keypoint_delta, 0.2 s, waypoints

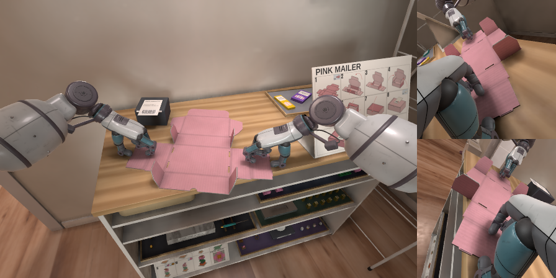R 181 510 463, -12 99 1, -98 -12 14, 28, tips 24 24 133, 25 91 135, 9 54 92. L -242 510 506, 12 99 -1, -99 12 7, 29, tips 24 -24 133, 25 -92 135, 9 -54 93. Base. Head 0 41. Camera 512, 0 65 76, 100 0 0

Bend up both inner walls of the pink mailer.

R487506502515499498505503500t500500501i500500500m500500500 L513505500484499501494503500t500500501i500500500m500500500 B500500500
